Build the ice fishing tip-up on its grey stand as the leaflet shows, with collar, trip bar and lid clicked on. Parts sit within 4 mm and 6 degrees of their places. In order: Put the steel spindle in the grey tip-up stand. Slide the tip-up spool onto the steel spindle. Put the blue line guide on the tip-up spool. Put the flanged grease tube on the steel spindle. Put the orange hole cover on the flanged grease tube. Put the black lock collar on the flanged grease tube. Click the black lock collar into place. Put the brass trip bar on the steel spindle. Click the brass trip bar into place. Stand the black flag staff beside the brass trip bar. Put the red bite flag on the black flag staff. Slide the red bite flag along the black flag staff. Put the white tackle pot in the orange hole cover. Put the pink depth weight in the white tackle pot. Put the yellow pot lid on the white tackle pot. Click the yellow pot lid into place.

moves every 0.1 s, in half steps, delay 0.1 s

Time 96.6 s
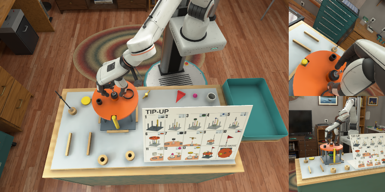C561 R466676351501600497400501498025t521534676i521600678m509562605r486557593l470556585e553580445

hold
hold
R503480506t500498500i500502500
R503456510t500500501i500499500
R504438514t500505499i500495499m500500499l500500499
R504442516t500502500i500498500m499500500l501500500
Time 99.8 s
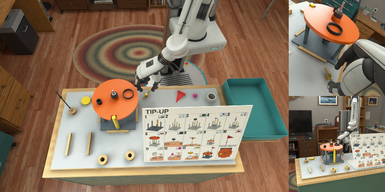C561 R504704375501599487400500497023t521535676i522599678m509561605r486557593l470556584e568571462

R498500502
hold
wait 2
R498516498500498500500
R497532494500496500500
R497538494
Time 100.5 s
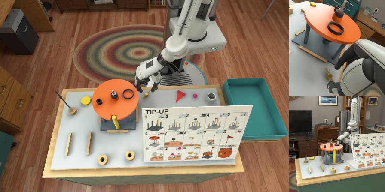C561 R503706375501599487400501496023t521535676i522599678m509561605r486557593l470556584e568571461

R500534496
R500526498
R500518500
R500510502
hold
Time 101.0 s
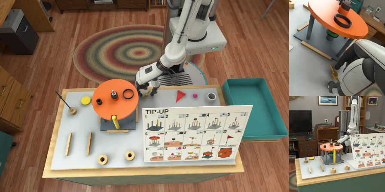C561 R503713373501599487400501495023t521535676i522599678m509561605r486557593l470556584e565573455

hold
Rt500502500i500499500
Rt500507500i500494500
Rt500510500i500490500
Rt500499500i499500500
Rt500503499i500497499m500500498r500500499l500500499
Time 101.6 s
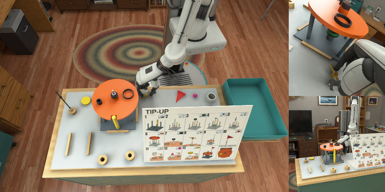C561 R503713373501599487400500495012t521543676i522592678m509561605r486557593l470556584e565573454

Rt500500501i500498500m500501500r500500501l499500500
Rt500502501
Rt500503501i500498501m500500501l500500501
Rt500502499i499500500
Rt500507498i500494498m500500498r500500498l501500499
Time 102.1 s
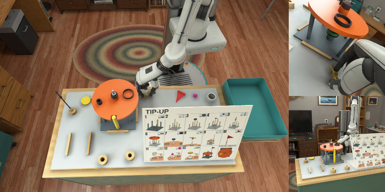C561 R503713373501599487400500496011t521544677i522590678m509562605r486557594l469555585e565573454

Rt500503500i500497500m499500500r499500500l501500500
Rt500502501i500497501
Rt500501501r500500501
Rt500504500i501495500m500500501
Rt500505500i501494500
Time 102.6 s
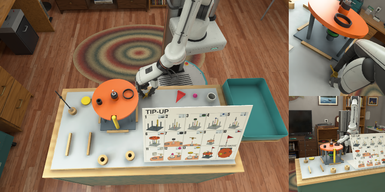C561 R503713373501599487400500496003t521549677i522585679m509562605r486557594l470555585e565573454

Rt500501500i500498500
Rt500505498i500495498m500500498r500500498l500500499
Rt501510496i501490496m500499495r500500496l500500496
Rt502514496i502488496r500500496l501500496
Rt502513496m500500495r500500496l501501496
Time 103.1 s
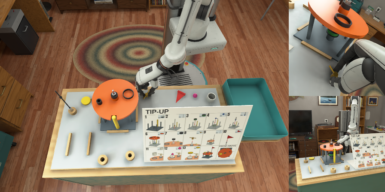C561 R503713373501599487400500496001t521550676i522583678m509562602r486557591l470556582e565573454

Rm500500495r500500496l501501496
Rr500500496
Rm500500496r500501496l500501497
R500498502m500500496r500501496l500501497
R500484502
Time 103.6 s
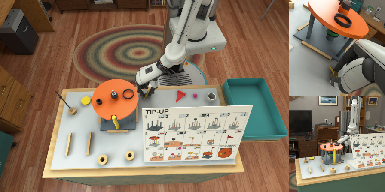C561 R503713373501599487400500496000t521551676i523583678m509562596r486557585l470557577e565573454

R500466504m500500496r499501497l500501497
R505452511
R510444521500504500500m500501497r499502498l500501498
R514444533500508500500
R515446539500512500500m500502498r500502498l500501499
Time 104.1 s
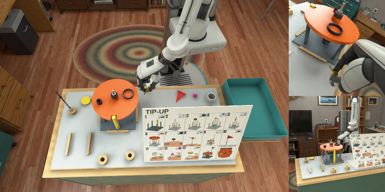C561 R505701377500599486400500499001t521551676i523583678m509563591r486559581l469559573e570570466

R503444530500518498500
R487440512502524498500
R471438495502530500500
R462436484502532500500
R459442479502532498500
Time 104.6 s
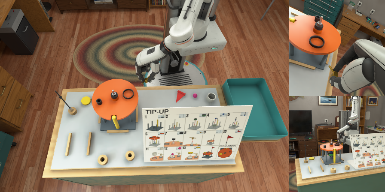C561 R502686379497599486402500519001t521551676i523583678m509564589r486560580l469560572e573569471

R457444477502530500500
R459450479502528500500
R461452480500526500500
R463452480500526500500
R465454480500524502500
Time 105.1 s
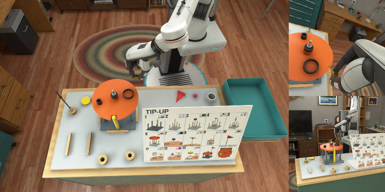C561 R491671373495599488411501545001t521551676i523583678m509564589r486560579l469560572e569571462

R465458480500522502500t503512497r499501500
R468462482500522500500
R468464482500522500500
R470468481500518500500
R469472479500516500500
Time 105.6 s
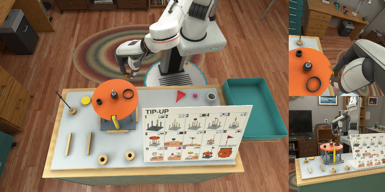C561 R482659367492599490422501563001t522551676i523583678m509564589r485561580l469560572e562575452

R469476477500516502500
R469484475500514502500
R470490471500510500500
R470498469498508500500
R470502469498506500500
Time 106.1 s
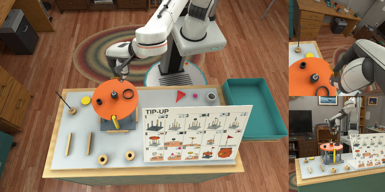C561 R473654359491599491431500572001t522551676i523583678m509564589r485561580l469560572e555582440

R472510471500504502500
R477518476500504502500
R486528484
R491532491498502500500
R496522498
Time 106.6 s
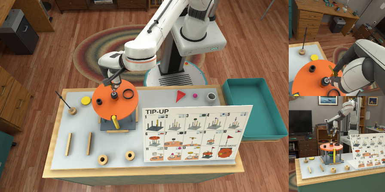C561 R466658352491599492434500575001t522551676i523583678m509564589r485561580l469560572e549592430

hold
R503500506
hold
hold
hold
R505500505
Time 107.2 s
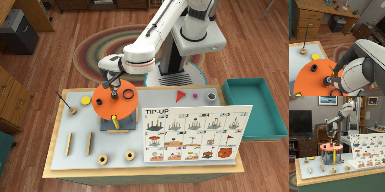C561 R466661351491599492435500576001t522551676i523583678m509564589r485561580l469560572e548593429

hold
hold
hold
R503502506500504502500
R503504506498506502500
R505504505498508500500
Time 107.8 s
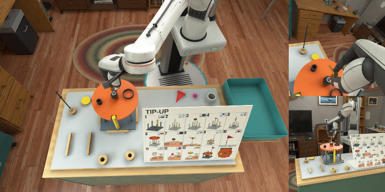C561 R466661351490599492436500577001t522551676i523583678m509564589r485561580l469560572e548593428

R503504506498508500500
R502508504500506502500
R503512506
R503514506500502500500
R503514506
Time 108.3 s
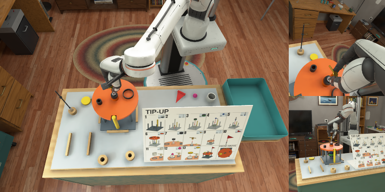C561 R466662351488599492440500580001t522551676i523583678m509564589r485561580l469560572e548594427

hold
hold
hold
hold
R501504506500502500500
R503508506500506500500
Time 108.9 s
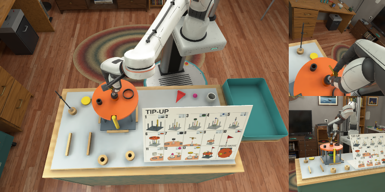C561 R467664351489599492441500580001t522551676i523583678m509564589r485561580l469560572e547595427

R503510506500508500500
R503508506500508500500
R503506506
hold
hold
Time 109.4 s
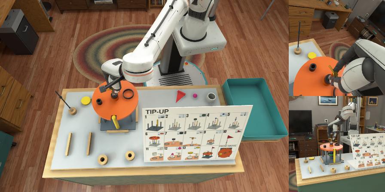C561 R467666352488599493445500584001t522551676i523583678m509564589r485561580l469560572e546597425

hold
Rt502506498i501494498
Rt499500500i500499500
Rt500499500i500501500
Rt500499500i500502500
Rt501498500i500502500
Rt500498500i499503500
Rt500496500i499504500m500497504r500499502l501497503
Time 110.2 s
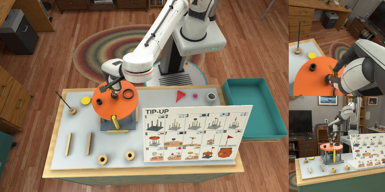C561 R467666352488599493445500584005t522548677i523585678m509564589r485561580l469560572e546597425

Rm500499505r500497509l500498504
Rm500499510r500499507l501498508
Rt500499500m500501507r500499504l501499505
R501498506m500500504r500500503
R501492506502500498500m500500503r500500503l500500502
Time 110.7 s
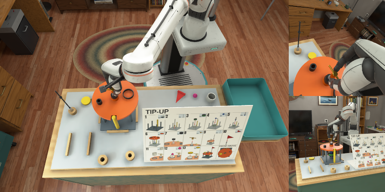C561 R467666352488599493445500584010t521544677i522590678m509562599r485559587l469556580e546597425

R500488504504500496500m499500503r500500503l500500502
R500490504503500494500m499500503r500500503l501500502
R501492506503500494500m500500503l501500502
R501490508503500494500m500500503r500499502l501500502
R503490508505500495500r500499502
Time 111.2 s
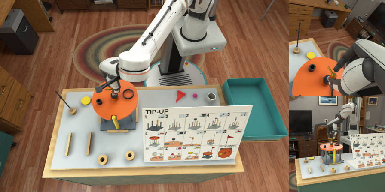C561 R466663351493600495445500584010t521544677i522590678m509562603r486558592l469556583e544600423

R503492506504500496500l501499501
R503494506504500496500
R503494508504500496500
hold
R503502510
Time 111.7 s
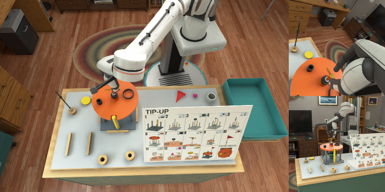C561 R466660351497600499445500584010t521544677i522590678m509562605r486557594l470555584e542606420

hold
Rt500505500i500494500
hold
Rt500505500i501494500
Rt500505500i501494500
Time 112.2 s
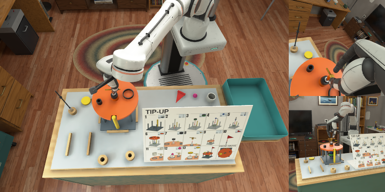C561 R466660351498600499445500584003t522548677i522584679m509562605r486557594l470555584e541606420

Rt500504500i501494500
Rt500505500i501494500
Rt500505500i501494500
Rt499505500
Rt500505500i500497499
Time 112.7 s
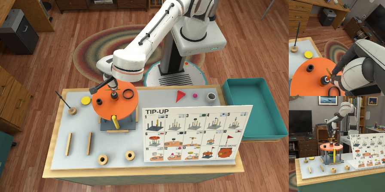C561 R466660351498600499445500584000t522556677i524576679m509562605r486557594l470555584e541606420

Rt500509497i501489496m500499499r500500499l500500499
Rt501510496i502488496m500500495r500500496l501500496
Rt501504498i501494498m500500495r500500496l501501496
Rt501503499i501496499m500500495r500500496l501501496
R505508509t500503499m500500496r500500496l500501496
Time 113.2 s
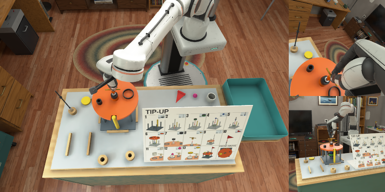C561 R466660351498600499445500584000t521557677i524574678m509562600r486557590l470556581e541606420

R505516509m500500496r500501496
R505524509i500496499m500500498l500501499
R505528507t501510497i501491497r500502499
R505538507t503524491i504478491
R505546505t505536484i507467483m500500498r500501498l500500498
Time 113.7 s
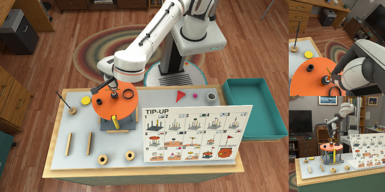C561 R466662352496600498445499584000t521556677i524572678m509562596r486558586l470557578e542604420

R505550505t504538483i506465482m500501496r500501496l500501497
R507552505m500500496
Rm500501496r499501497l500501497
Rr499501497l500501498
Rm500501498r500502498
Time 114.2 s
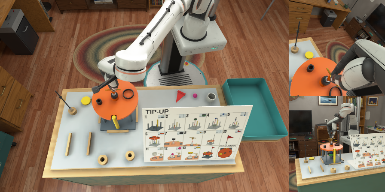C561 R466662352495600497445500584000t521557676i524571678m509563591r486560582l469558574e542603421

R504542504t504532487i505472486r500502498l501501499
R502524504t504527489i505476489
R503510506t503524491i504479491
R503496508t503522492i503481492
R503490508t503519493i503484493m500500501r500499501l501499501
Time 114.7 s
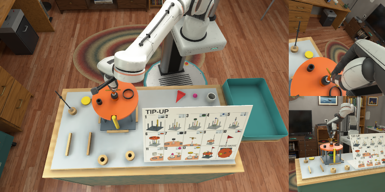C561 R466661351497600499445500584000t520557676i524571678m509564589r486561579l469560572e542606420

Rt502505497i501498497m500499507r500499502l502497504
Rt501491500i498513500m500498513r500498507l501498506
Rt501485501i498518501m500499508r500498508l501498507
Ri498515501m500500503
Rm500500503l500499502
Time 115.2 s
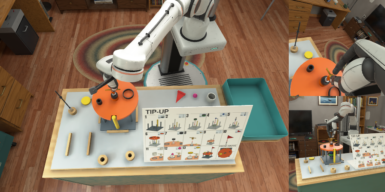C561 R466660351498600499445500584001t522550676i522583678m509562601r486559586l470557578e541606419

Rm500500503r500500503l500500502
Rm500500503l500500502
R505510509m500500502r500500503l500500502
R505520509r500499502l500500502
R505530507r500499502
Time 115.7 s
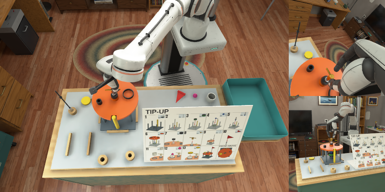C561 R466660351498600499445500584012t522542677i522591678m509562604r486558591l469556582e541606420

R503530508r500499502l501499502
R503526508
hold
hold
hold
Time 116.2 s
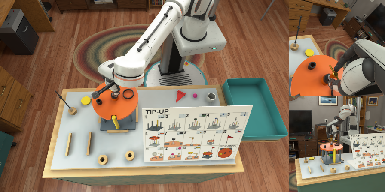C561 R466666351498600499445499584012t522542677i522591678m509562605r486557594l470555585e542605420

Rt499501500m499500501
Rt500505499i501496499m499500499r500500499l500501499
Rt500503500i501498500m499500500r499500500
Rt500503499
Rt501507498i501494498m500500498r500500497l501500498
Rt500499500i499500500m500500501r501500500l501500501
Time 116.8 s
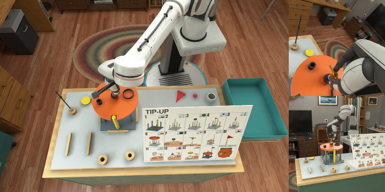C561 R466666351498600499445500584005t522548676i523587677m508562604r486557593l470556584e542605420

Rt500502500i500498500m499500500r500500499l501500500
Rt500506499i501494499m500500496r500501497l500500497
Rt501513496i502487496r500500496l501500496
Rm501500495r500500496l501501496
Rt501511497i500490497m501500496r500500496l501501496
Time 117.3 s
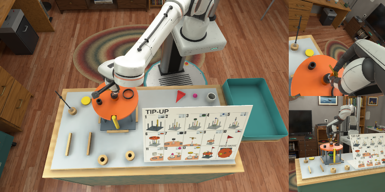C561 R466666351498600499445500584001t522551675i524584677m508562600r486557589l470556580e542605420

Rm501500496r500501496
Rm500500496r500501496l500501497
Rt501511497i501490497m500500496r499501496l500501497
Ri502489497m500500496r499501496l500501497
R505498509m500500496l500501497
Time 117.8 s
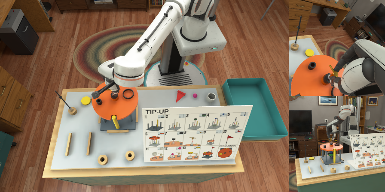C561 R466666351498600499445500584001t521551675i523583677m509562593r486558582l470558575e542605420

R505492509t502512497m500501497r500502498l500501498
R503490508
R503492508t501513496i501488496m500501498r500502499
hold
hold
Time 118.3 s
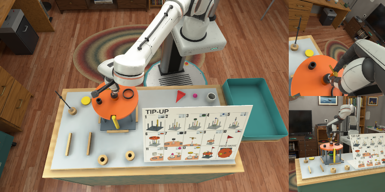C561 R466665351498600499445500584001t521551676i522584677m509564589r486560580l469559573e542605420

hold
R503502510
R503506510
R503508508
R505508507
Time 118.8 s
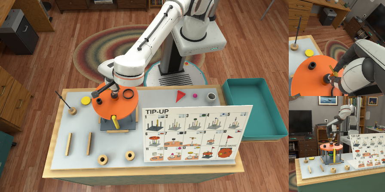C561 R466666351498600499445500584001t521551676i522584677m509564589r486561580l469559573e542605420

R505506507
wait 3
Rt501510497i501490497
Rt500503499i500497499
Rt500499500i500501500
Rt500499500
Rt500498500i500502500
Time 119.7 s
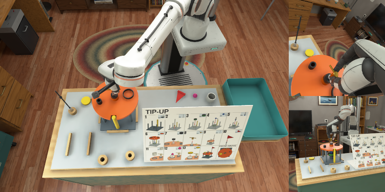C561 R466666351498600499445500584003t521550676i522585678m509564589r486561580l469559573e542605420

Rt500498500i499502500
Rt500493500i499506500m500499502r500499502l500499502
Rm500500503r500498506l500500504
Rm500499510r500499505l500499505
Rt501498501m500499507r500498509l502496505
